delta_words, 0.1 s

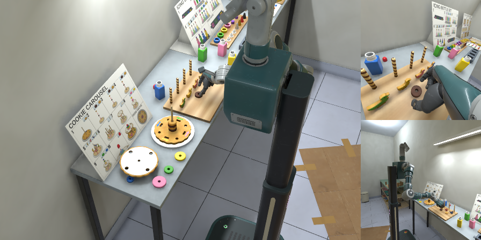R 64 1462 1626, -42 91 -2, -6 -1 100, 35, tips 15 13 124, 15 81 125, 6 44 74, -10 40 66, -21 39 59. Base. Camera 1530, -2 72 70, 100 2 0

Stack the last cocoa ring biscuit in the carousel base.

R left 1 down 5 away 2 close 1t500500500i500500500m500500500r500500500l500500500
